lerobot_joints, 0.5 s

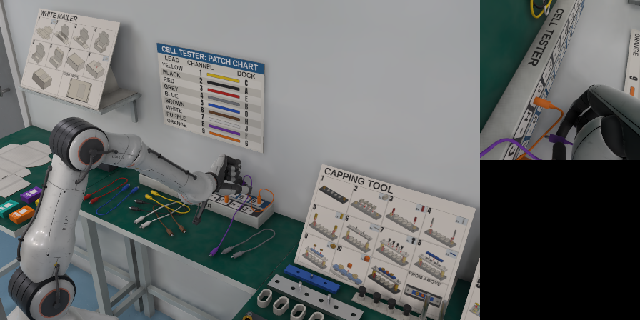R joints 27 20 115 -25 -35 -41, 729 -302 100, 60 -70 -40, 76 65 0, 0, tips 24 51 154, 27 79 157, 9 64 89, -15 60 80, -31 59 72. Torso joints 380. Base. Camera -620 -691 983, 83 26 -49, 29 -96 -1
{"j1.pos": 27.3, "j2.pos": 19.5, "j3.pos": 115.5, "j4.pos": -25.4, "j5.pos": -34.8, "j6.pos": -41.4, "grip.pos": 0, "thumb_x.pos": 24.1, "thumb_y.pos": 51.3, "thumb_z.pos": 153.8, "index_x.pos": 26.7, "index_y.pos": 79.3, "index_z.pos": 156.7, "middle_x.pos": 8.9, "middle_y.pos": 63.6, "middle_z.pos": 88.8, "ring_x.pos": -14.6, "ring_y.pos": 60.3, "ring_z.pos": 79.5, "little_x.pos": -31.2, "little_y.pos": 59.5, "little_z.pos": 72.3, "t1.pos": 380.1, "forward.pos": 0.0, "left.pos": 0.0, "turn_left.pos": 0.0}

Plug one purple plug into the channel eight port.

{"j1.pos": 27.2, "j2.pos": 19.2, "j3.pos": 115.8, "j4.pos": -25.3, "j5.pos": -34.6, "j6.pos": -41.5, "grip.pos": 0, "thumb_x.pos": 25.4, "thumb_y.pos": 61.4, "thumb_z.pos": 149.5, "index_x.pos": 28.2, "index_y.pos": 68.7, "index_z.pos": 151.3, "middle_x.pos": 8.9, "middle_y.pos": 63.3, "middle_z.pos": 88.9, "ring_x.pos": -14.9, "ring_y.pos": 60.6, "ring_z.pos": 79.1, "little_x.pos": -30.4, "little_y.pos": 59.1, "little_z.pos": 72.8, "t1.pos": 379.9, "forward.pos": 0.0, "left.pos": 0.0, "turn_left.pos": 0.0}
